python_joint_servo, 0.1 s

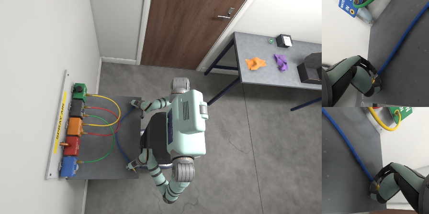R joints -20 14 -27 134 1 -108 80, 264 -245 7, -5 -18 -98, 87 -49 5, 2, tips 15 27 90, 16 47 91, 6 36 57. L joints 0 32 -50 133 29 -139 125, 266 205 7, -4 17 -98, -88 -48 -5, 2, tips 15 -27 90, 16 -46 91, 6 -37 56. Torso joints 330. Base. Camera 335 251 1391, -18 -33 -93, -98 1 19
right.servo_j([-0.346, 0.240, -0.471, 2.336, 0.013, -1.892, 1.398])
right.gripper.move(0.002)
right.move_thumb(0.015, 0.027, 0.090)
right.move_index(0.016, 0.047, 0.091)
right.move_middle(0.006, 0.036, 0.057)
left.servo_j([0.006, 0.552, -0.869, 2.314, 0.506, -2.418, 2.187])
left.gripper.move(0.002)
left.move_thumb(0.015, -0.027, 0.090)
left.move_index(0.016, -0.046, 0.091)
left.move_middle(0.006, -0.037, 0.056)
torso.move(0.330)
base.move(0.000, 0.000, 0.000)

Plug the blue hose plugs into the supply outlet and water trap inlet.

right.servo_j([-0.299, 0.243, -0.410, 2.400, 0.125, -1.949, 1.297])
right.gripper.move(0.000)
right.move_thumb(0.016, 0.035, 0.087)
right.move_index(0.016, 0.041, 0.089)
right.move_middle(0.006, 0.036, 0.054)
left.servo_j([0.037, 0.579, -0.831, 2.389, 0.595, -2.473, 2.134])
left.gripper.move(0.000)
left.move_thumb(0.015, -0.033, 0.087)
left.move_index(0.016, -0.041, 0.089)
left.move_middle(0.006, -0.037, 0.054)
